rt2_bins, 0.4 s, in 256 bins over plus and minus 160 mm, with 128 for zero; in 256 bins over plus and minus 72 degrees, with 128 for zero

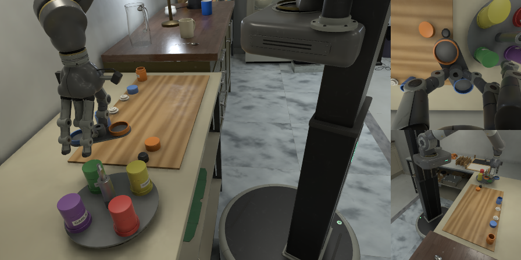R 409 478 154, 0 0 -100, -39 92 0, 25, tips 0 -25 175, 30 107 171, 0 23 177, -30 101 174. Base. Camera -182 800 533, 52 -64 -56, -81 -58 -8

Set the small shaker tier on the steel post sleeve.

0 84 161 155 128 128 178 237 128 128 129 128 121 132 128 129 129 128 124 129 128 128 128
